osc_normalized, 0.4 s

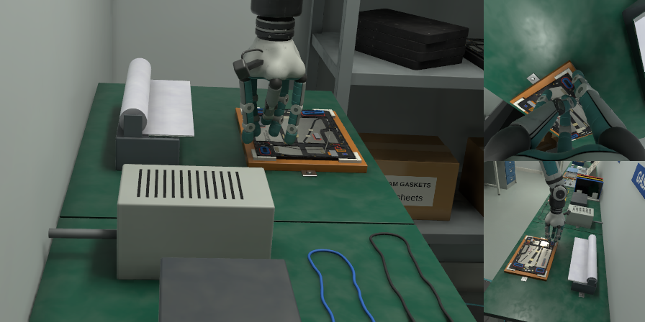R 514 288 64, -1 0 -100, 17 -99 0, 35, tips 0 21 133, 31 -5 157, 15 22 155, -14 24 155, -35 -5 157. Base. Camera 503 1506 488, 4 -93 -37, -100 -6 6

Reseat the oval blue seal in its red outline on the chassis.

[0.000, 0.000, 0.000, 0.000, 0.000, 0.000, 0.74, 0.000, -0.072, 0.053, -0.061, -0.003, -0.156, -0.011, -0.024, -0.151, 0.005, -0.031, -0.144, 0.037, -0.024, -0.155, 0.000, 0.000, 0.000]
